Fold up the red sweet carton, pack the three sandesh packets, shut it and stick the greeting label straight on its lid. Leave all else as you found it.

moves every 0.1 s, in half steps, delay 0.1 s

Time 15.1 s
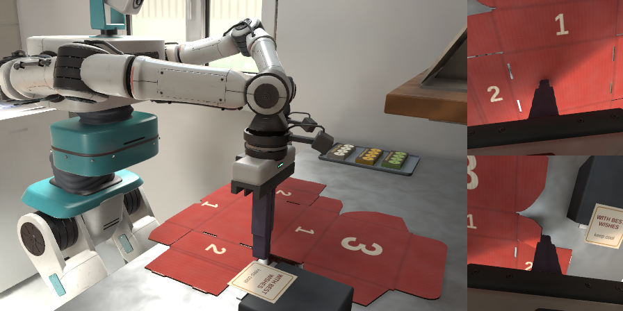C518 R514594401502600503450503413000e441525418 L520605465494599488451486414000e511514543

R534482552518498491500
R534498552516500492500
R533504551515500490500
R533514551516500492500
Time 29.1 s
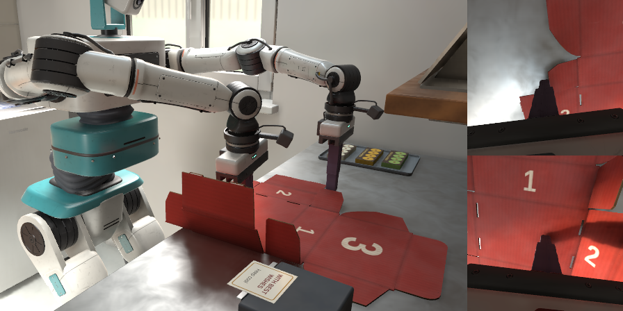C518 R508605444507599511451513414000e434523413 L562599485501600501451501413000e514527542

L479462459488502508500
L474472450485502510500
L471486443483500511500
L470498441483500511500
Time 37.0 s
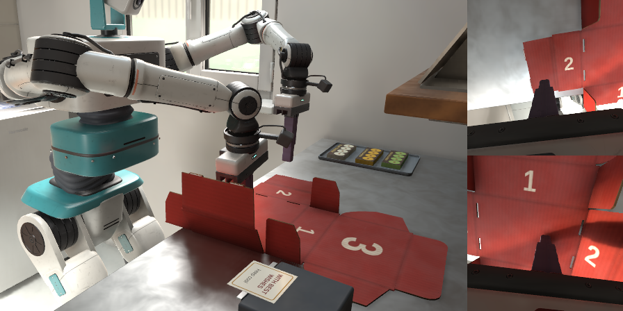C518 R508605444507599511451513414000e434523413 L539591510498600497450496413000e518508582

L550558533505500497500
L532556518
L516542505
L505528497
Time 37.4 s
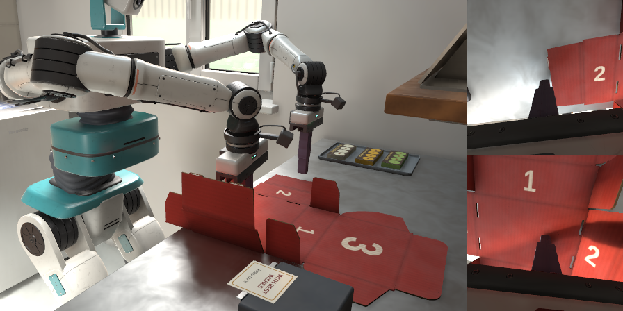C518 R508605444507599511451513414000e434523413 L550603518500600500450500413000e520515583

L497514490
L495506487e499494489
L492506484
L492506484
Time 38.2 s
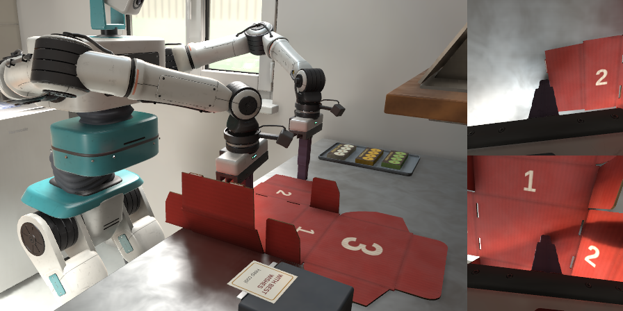C518 R508605444507599511451513414000e434523413 L549606516500600499450499413000e521516582

L494476485471500517500
L493474481469500518500
L489476474469500518500
L484478468471500517500
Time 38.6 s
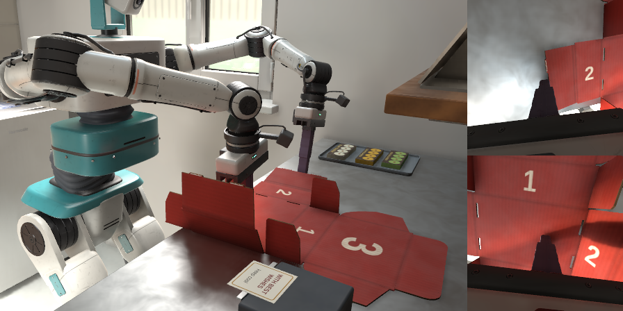C518 R508605444507599511451513414000e434523413 L549600515488597478452475416000e520521594

L479478459476502515500
L475478452483502511500
L475476452492500506500e500488487
L477470456496500502500
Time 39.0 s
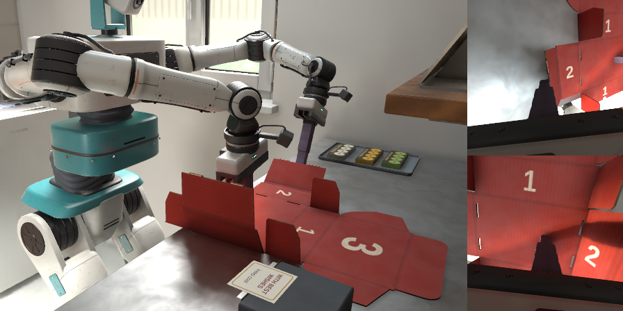C518 R508605444507599511451513414000e434523413 L545595509480592465454460421000e520522596

L478464457502500499500
L478462457505500497500
L476460454509500495500
L474462450512500494500
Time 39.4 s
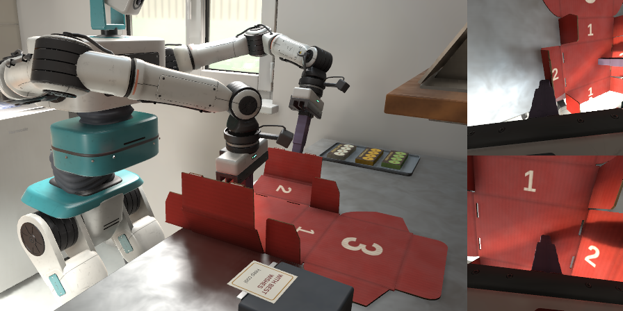C518 R508605444507599511451513414000e434523413 L540586499481592466454462420000e520515587

L470466446514500493500
L467472440518500491500
L465482437520500490500e480460409
L463492432520500490500
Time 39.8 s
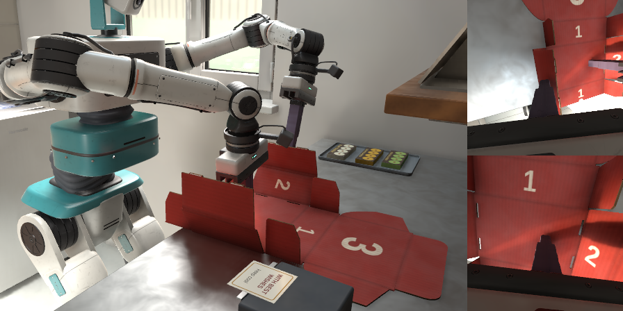C518 R508605444507599511451513414000e434523413 L533579488488597478452475416000e517507570

L463506432518500491500
L463518432511502495500
L466530434498502501500
L469538440485500510500
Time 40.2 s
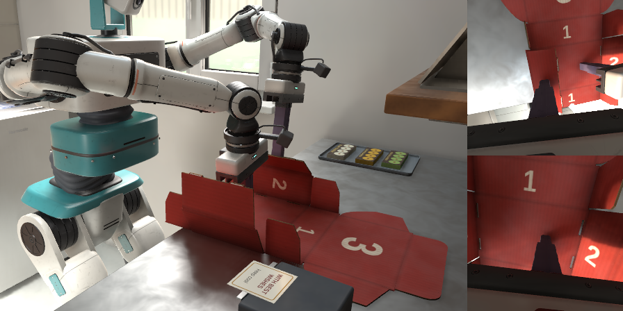C518 R508605444507599511451514414000e434523413 L524580473493599488450486414000e513507553

L473548447474498516500e517534507
L477550456472500516500
L489532474481500512500
L500514491
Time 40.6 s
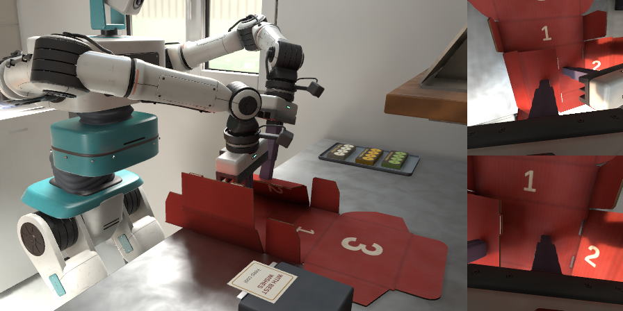C518 R508605444507599511451513414000e434523413 L518589462484595472453467418000e516514554

hold
L504504500
hold
L504502500
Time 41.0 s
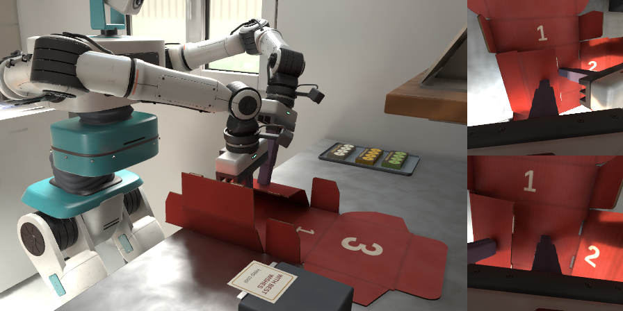C518 R508605444507599511451514414000e434523413 L518589462483594470454465418000e516514555

L504484500504500498500
L505462502509500495500
L506440504514500493500
L509426509518500491500
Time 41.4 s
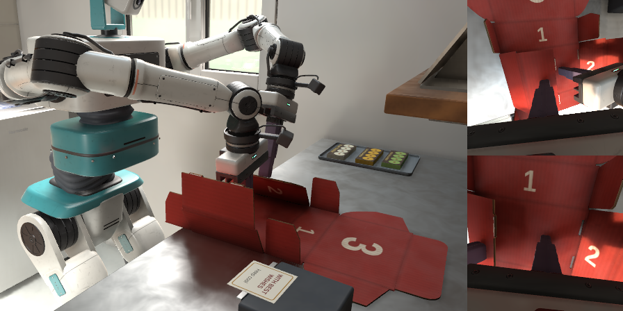C518 R508605444507599511451513414000e434523413 L519581463486596476453472417000e514510552

L515418521517500489500
L520420530516500492500
L521438532511500495500e481464498
R501524502 L517464529507500496500
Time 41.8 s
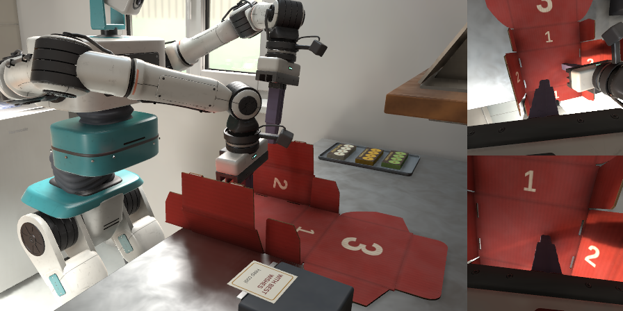C518 R508605444507599511451513414000e434523413 L521565468492599486451484414000e510503550

R501514502 L503490528505500497500
R505500504503500501500 L483512529504500500500
R517490516512500496500 L463528542506500499500
R533482528521500493500 L446534557507500496500
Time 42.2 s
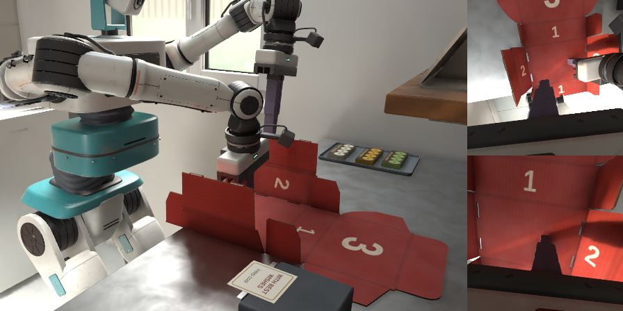C518 R509605445507599513451515414000e435523413 L520564475494599489451488414000e509498554

R542484537528500493500 L436538564507500496500e501478554
R546492542529502492500 L435540567507500496500e498478548
R535510529521502493500 L434542568507500496500e497482542
R519526515512500496500 L434544568508500498500e495486534
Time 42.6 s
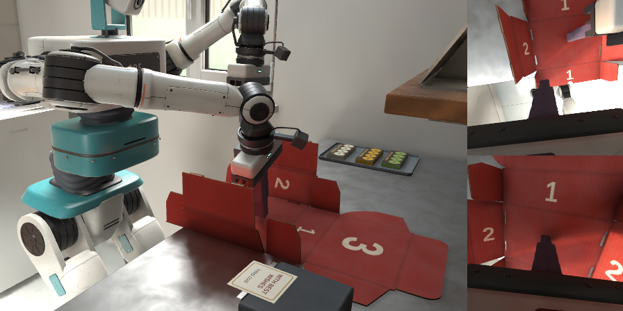C518 R519603453512593533451535420000e438530414 L504573491498600495451495413000e509493568

R506532508 L439548561508502498500e496490522
R502530504502500499500 L450556551508502498500
R501532502 L468572534
L486580516503500501500
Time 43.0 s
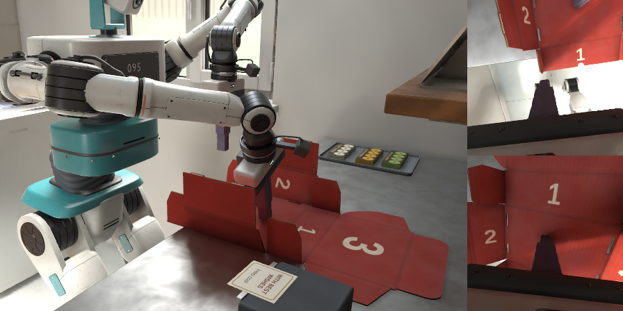C518 R519605454514592536452538421000e438532414 L493586502501600499450500413000e509492571

L497568504
L505548497e507514483
L512524494
L518508491
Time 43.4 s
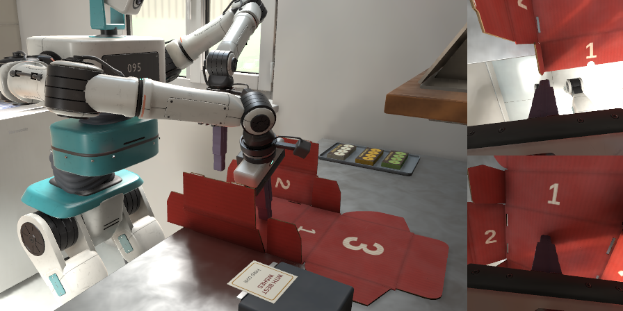C518 R519605454514592536452538421000e438532414 L493597502500600500450500413000e511496567

L520494490
L519486488
L522482486
L528480484
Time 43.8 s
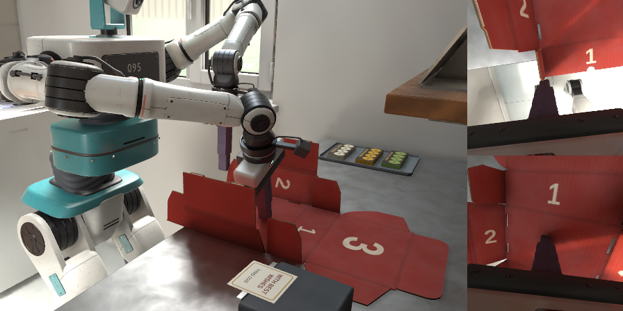C518 R520605454514592536452538421000e438532414 L497594500500600500450500413000e511497567

L534480483
L536480479
L541484474500500500500
L543488471501500502500
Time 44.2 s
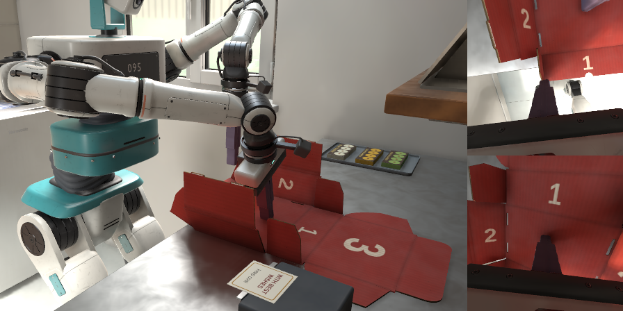C518 R520605454515592535452538421000e438532414 L502589497499600501450501413000e512497566

L545496470499500503500e502510481
L547504469500500504500
L546512472503500505500
L541518474504500507500
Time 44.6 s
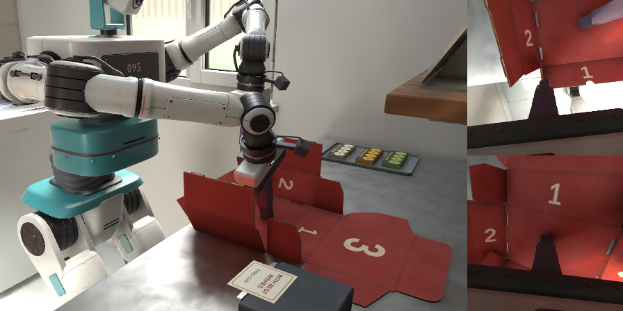C518 R520605454515592535452538421000e438532414 L511586491495600503450500413000e512500561

L536524479504500507500
L531528482503500505500
L525530487503500505500
L518530491504500507500
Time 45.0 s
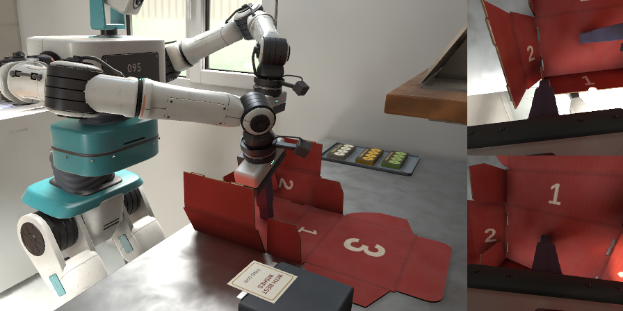C518 R520605454515592536452538421000e438532414 L517587487492600505450500413000e513504557

L509530495
L503528501
hold
L496524505
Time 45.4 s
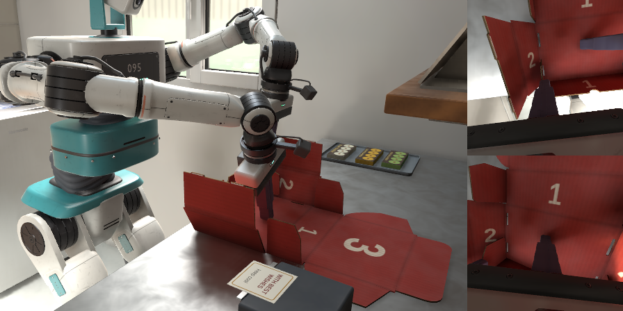C518 R520605454515592536452538421000e438532414 L520588486491599505450500413000e513506555

hold
hold
L496524505
L499524503503502505500
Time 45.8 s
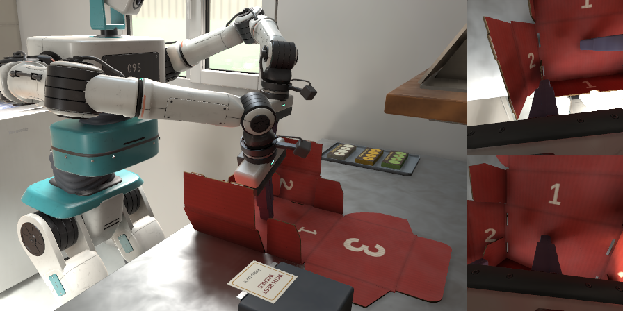C518 R520605454515592536452538421000e438532414 L520588486492600505450500413000e513507555

L504524498503504505500
L508524498
L508522498504504503500
L506520499
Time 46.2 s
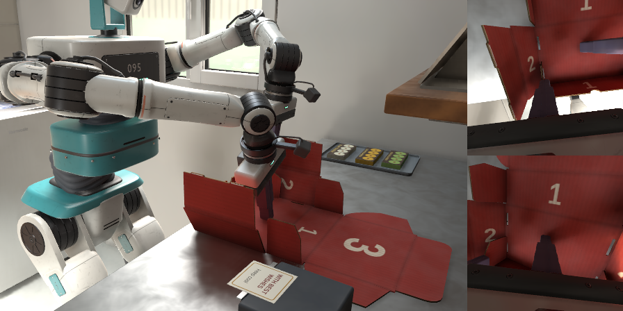C518 R520605454515592536452538421000e438532414 L521589485490599506448500414000e513508553

hold
hold
R487514500498498505500
R478492496496500505500
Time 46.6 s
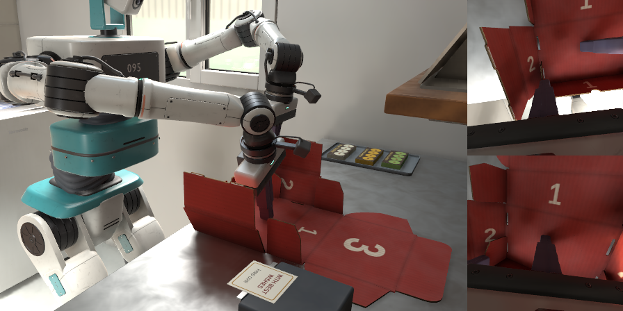C518 R520605454515592535452538421000e438532414 L521589485490599506448500414000e513509552

R461458489490502503500
R458424483487502500500e461434482
R450418490487502502500
R441432503487502505500
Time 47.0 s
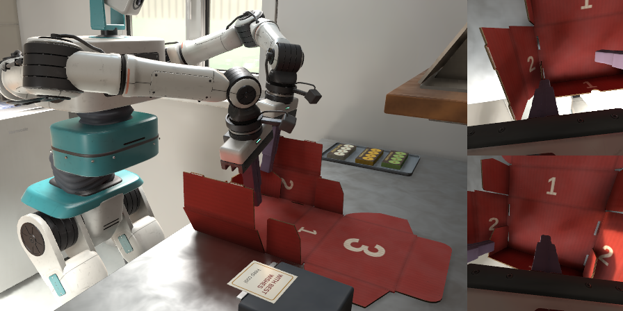C518 R512593452515595528451532419000e432524411 L521589485490599507448500415000e513509552

R433458519487500505500
R431484529488500506500
R449510524492500506500
R472528515
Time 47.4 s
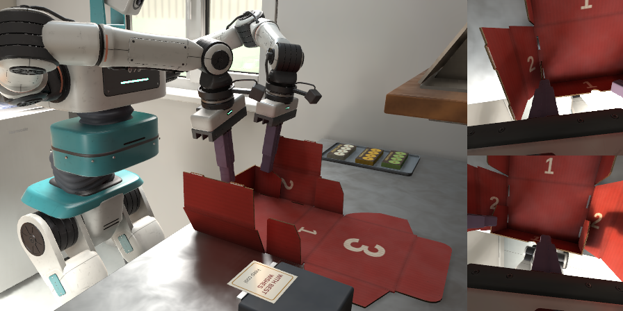C518 R496586457513598518449522417000e423514408 L521589485490599506448500415000e513509552

R489530505500500504500
R495526503
R495526503
hold
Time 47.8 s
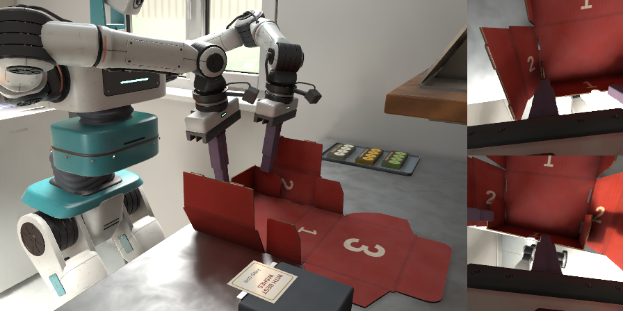C518 R496588457513598517449521417000e423514408 L521589485490599506448500415000e513509552

hold
R495526503 L513504495498500496500
L523490488494500492500
L548476475489500483500e491480500
L566468462487502480500e488482490
L585476452486500478500e491498478
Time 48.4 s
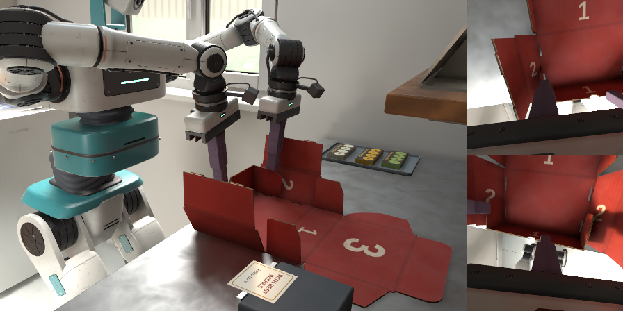C518 R495588458512598518449521417000e423514408 L526586482496600502448500415000e513507552

R501526497 L596490446486500478500e493514470
L601496443486500478500e494524462
L601498443486500478500e493530456
L599504442486500478500e490536454
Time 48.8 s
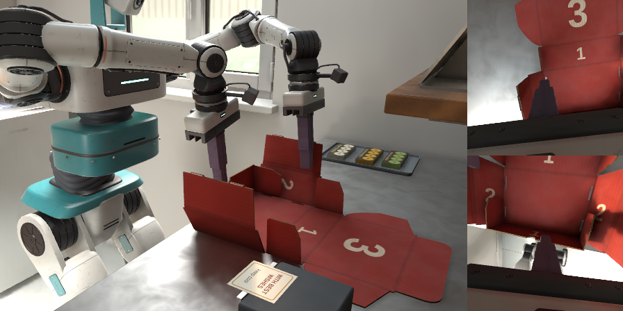C518 R495588458511598518449521417000e423514408 L546582471512599492448500415000e511509546

L592514446487500480500
L572536456492500484500
L549558468495500489500
L527560482
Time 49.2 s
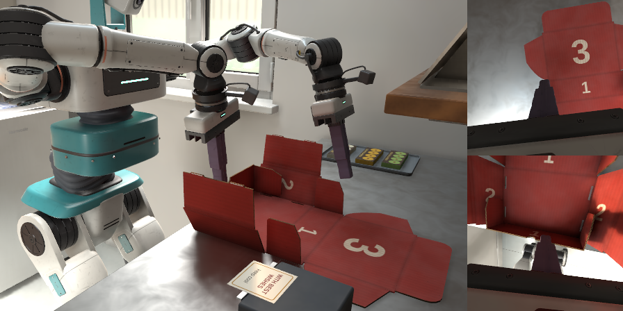C518 R495588458511598518449521417000e423514408 L566587460526595484448500415000e507522533

L510548493
L496528502502500504500
L487512509505500509500
L484496508505500509500
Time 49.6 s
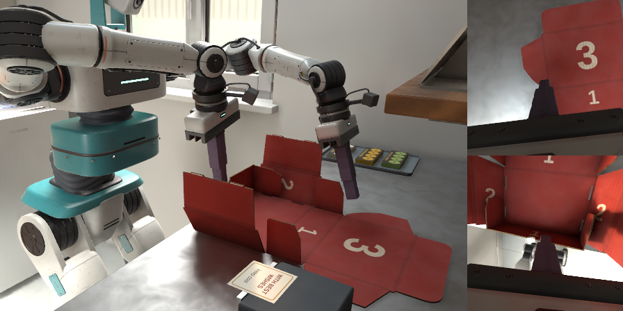C518 R495588458511598518449521417000e423514408 L567595459527595484448500415000e508526532

L484486508504500507500
L481480512505500506500
L478480514506500508500
L470480516505500511500
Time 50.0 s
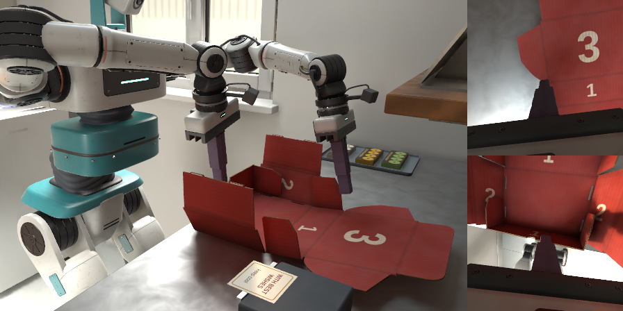C518 R495588458511598518449521417000e423514408 L564592461522597487448500415000e508524533

L464482521506500512500
L456492525508500512500
L457496522
L455500521502500504500
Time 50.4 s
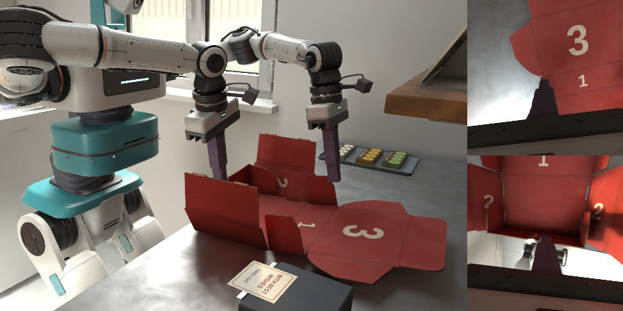C518 R495588458511598518449521416000e423514408 L557587465516598490448500415000e509518537

L454508524499500498500e513458552
L452518525496500493500e509456556
L455528526495500491500e507464553
L461536525495502496500e505476540
